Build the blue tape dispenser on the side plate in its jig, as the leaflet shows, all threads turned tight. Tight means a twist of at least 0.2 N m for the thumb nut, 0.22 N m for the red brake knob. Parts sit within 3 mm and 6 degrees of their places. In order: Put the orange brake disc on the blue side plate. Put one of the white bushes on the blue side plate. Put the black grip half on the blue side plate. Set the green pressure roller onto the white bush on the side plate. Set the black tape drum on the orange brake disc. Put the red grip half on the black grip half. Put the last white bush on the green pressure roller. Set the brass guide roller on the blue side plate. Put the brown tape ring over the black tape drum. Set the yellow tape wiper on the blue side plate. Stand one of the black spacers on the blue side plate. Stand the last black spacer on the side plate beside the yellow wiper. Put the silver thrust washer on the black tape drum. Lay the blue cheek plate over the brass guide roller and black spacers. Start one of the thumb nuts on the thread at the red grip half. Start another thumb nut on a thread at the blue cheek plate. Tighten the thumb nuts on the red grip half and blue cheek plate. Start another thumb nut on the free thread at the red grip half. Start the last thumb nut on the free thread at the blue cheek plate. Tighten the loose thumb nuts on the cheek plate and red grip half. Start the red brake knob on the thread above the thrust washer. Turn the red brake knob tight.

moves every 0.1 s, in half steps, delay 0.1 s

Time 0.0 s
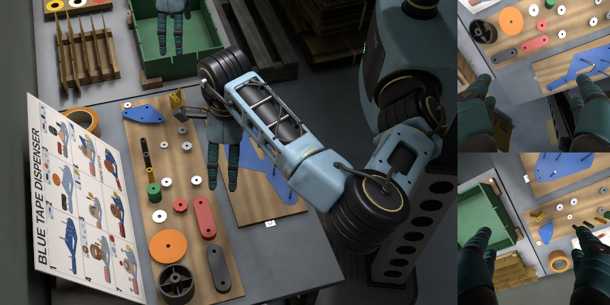C553 R465697495500600500490500401112t519434631i519566631m481566631r481434631e528653537 L496696402500600500510500599112t519566631i519434631m481434631r481566631e547653345

R504500503 L502498502
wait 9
R502494500 L504494501
R502482500e499486496 L504484501e498484502
R504466501e498468498 L504468501e498468502
R504450503e498452498 L504450503e498450502
R504438503e499446496 L504438503e497442504
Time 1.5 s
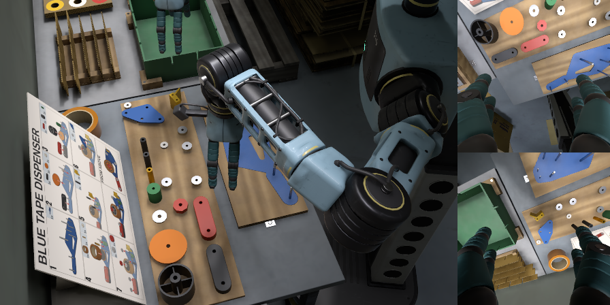C553 R465694494500600500490500401112t519434631i519566631m481566631r481434631e528651537 L496694401500600500510500599112t519566631i519434631m481434631r481566631e547651345

R504434503e499442494 L504434503e497440504
R504438503e499444494 L502436502e497442504
R504444503e499448496 L502444502e495448503
R502448502e499450496 L502446502e496448501
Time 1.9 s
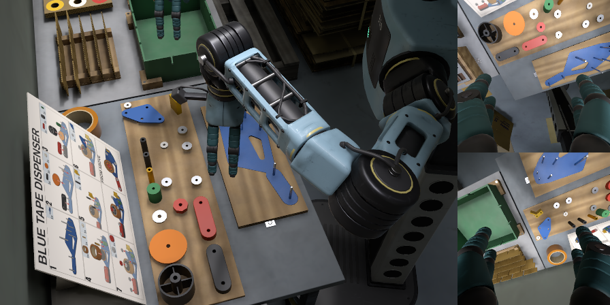C553 R465684494500600500490500401112t519434631i519566631m481566631r481434631e529641537 L496683401500600500510500599112t519566631i519434631m481434631r481566631e547641345

R502446502e499450496 L504446503e498446502
R504448503e498450498 L504446501e498446502
R504450501e498450498 L504450501e498448502
R504458501e498452500 L504458501e498450500
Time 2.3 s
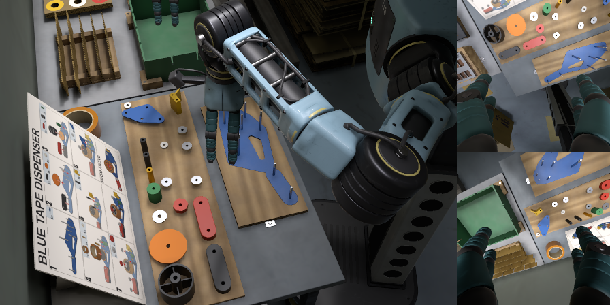C553 R465674495500600500490500401112t519434631i519566631m481566631r481434631e528632537 L496673402500600500510500599112t519566631i519434631m481434631r481566631e547632345

R504472503e498466500 L502472502e498462502
L502486502
hold
hold
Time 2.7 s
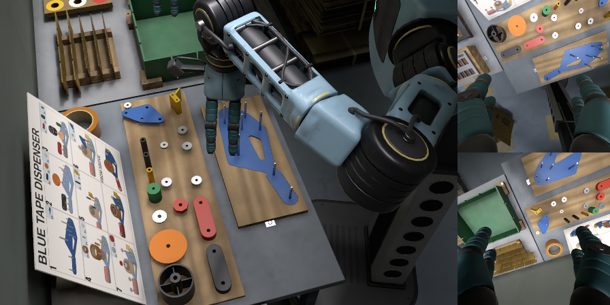C553 R465669494500600500490500401112t519434631i519566631m481566631r481434631e528625537 L496668401500600500510500599112t519566631i519434631m481434631r481566631e547625345

B500500501
B504499509
B512499524
B520498541
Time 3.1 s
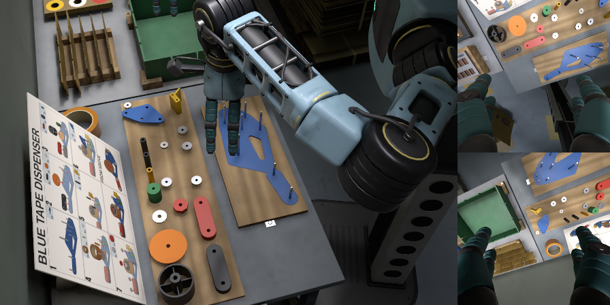C553 R465669494500600500491500400112t519434631i519566631m481566631r481434631e527625537 L497668401500600500509500600112t519566631i519434631m481434631r481566631e547625345

R494502499 B526497555
B530497564
B532498567
B531498566
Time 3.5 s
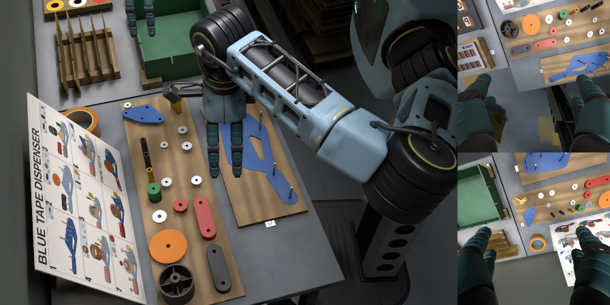C553 R450669474500600500506500400112t519434631i519566631m481566631r481434631e506625525 L496668387500600500494500600112t519566631i519434631m481434631r481566631e555625339

B527497559
B522497548
B515498533
B507500516
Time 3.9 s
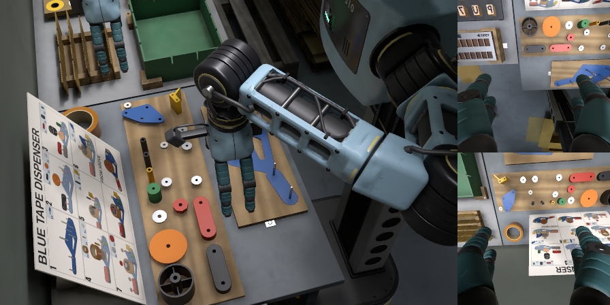C553 R438669448500600500523500403112t519434631i519566631m481566631r481434631e484625510 L498668371500600500477500597112t519566631i519434631m481434631r481566631e566625335

hold
hold
hold
hold
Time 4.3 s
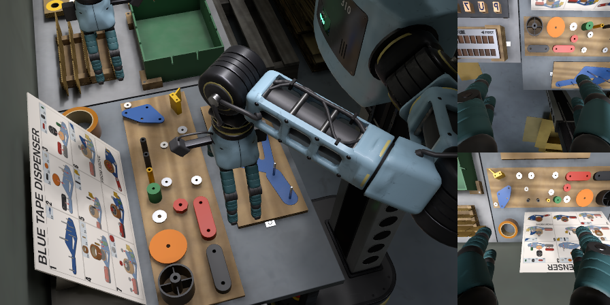C553 R437668444500600500526500403112t519434631i519566631m481566631r481434631e481625507 L500668368500600500474500597112t519566631i519434631m481434631r481566631e567625334

hold
hold
hold
hold
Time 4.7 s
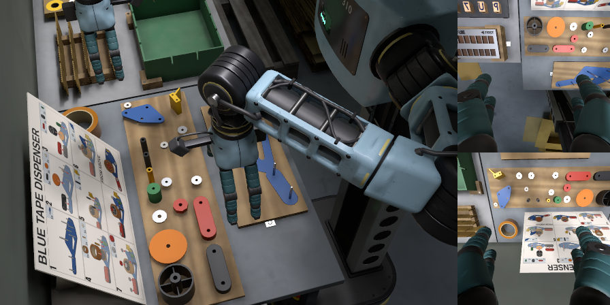C553 R437669444500600500526500403112t519434631i519566631m481566631r481434631e481625506 L499668368500600500474500597112t519566631i519434631m481434631r481566631e567625334

hold
L501500504500502500500
L493504503498508502500
L484510501497516506500
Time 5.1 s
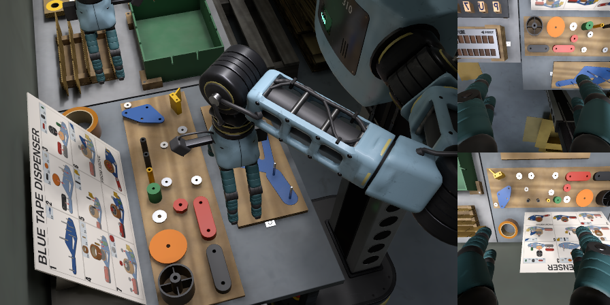C553 R437668444500600500526500403112t519434631i519566631m481566631r481434631e481625507 L500668368500600500474500597112t519566631i519434631m481434631r481566631e567625334

L475518502494528509500
L465526504492540513500
L456534507487554516500
L445540511483566518500
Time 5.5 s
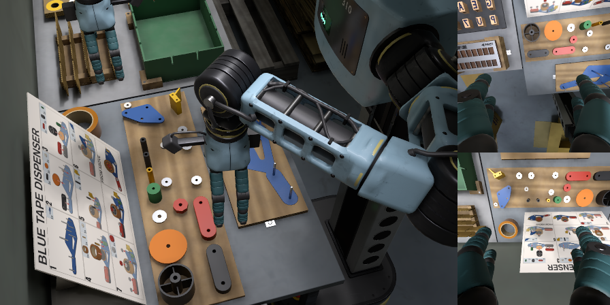C553 R437669444500600500526500403112t519434631i519566631m481566631r481434631e481625506 L495671368495600498489502599112t519566631i519434631m481434631r481566631e565625334

L435546514478578521500
L426550520476592522500
L420554530472606524500
L418558542466618525500e454528507
